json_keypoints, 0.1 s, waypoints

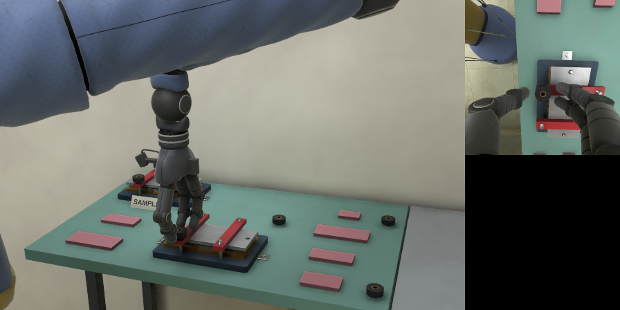R 558 7 874, 0 -1 -100, 90 44 0, 48, tips 0 -36 176, 15 34 178, -15 34 178. Base. Camera -56 -875 1376, 62 72 -31, 75 -66 -2
{"arm": {"points": [557.6, 7.4, 994.0, 527.4, -8.3, 874.0, 588.1, 21.4, 873.9], "thumb": [0.0, -35.8, 176.5], "index": [15.2, 34.2, 177.8], "middle": [-15.2, 34.4, 177.8]}, "base": [0.0, 0.0, 0.000]}

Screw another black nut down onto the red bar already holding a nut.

{"arm": {"points": [557.9, 6.9, 998.8, 528.3, -10.2, 878.9, 587.6, 22.7, 878.7], "thumb": [0.0, -36.2, 176.4], "index": [15.2, 34.2, 177.7], "middle": [-15.2, 34.6, 177.7]}, "base": [0.0, -0.1, 0.000]}
